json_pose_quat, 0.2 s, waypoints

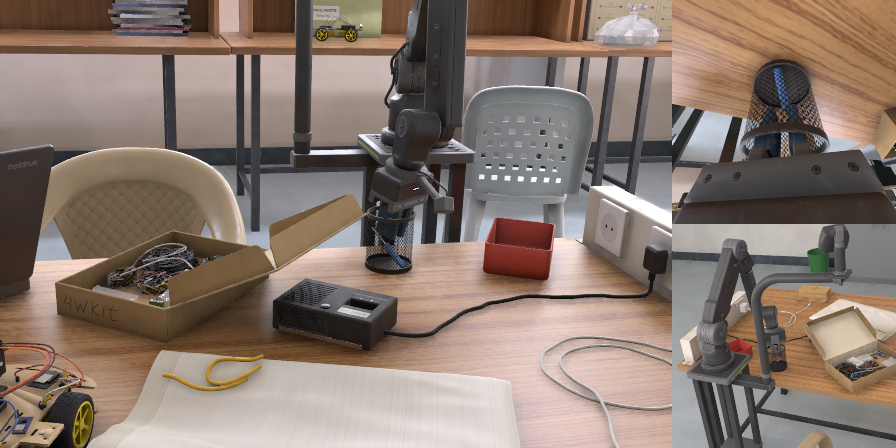R 255 -118 821, -18 -13 -97, 57 -82 0, 13. Camera 1523 -513 1249, -93 22 -31, 22 98 3
{"arm": {"position": [0.255, -0.118, 0.821], "rotation": [0.033, 0.947, 0.300, -0.108], "gripper": 0.013}}

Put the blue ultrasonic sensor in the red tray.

{"arm": {"position": [0.255, -0.119, 0.834]}}
